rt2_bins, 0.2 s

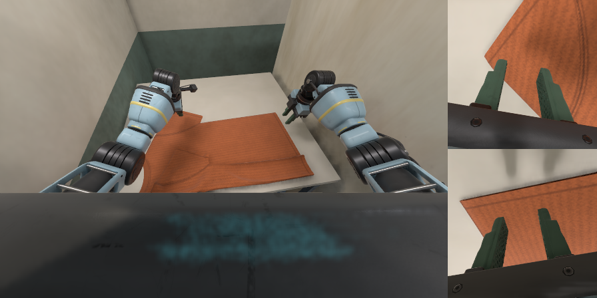R 626 -295 220, 18 17 -97, -97 -13 -20, 36. L 669 208 231, 39 6 -92, -91 -13 -39, 36. Base. Head 0 54. Camera 93 0 715, 58 0 -81, 0 -100 0

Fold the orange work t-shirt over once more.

0 128 128 128 128 128 128 171 128 128 128 128 128 128 172 172 132 127 128 128
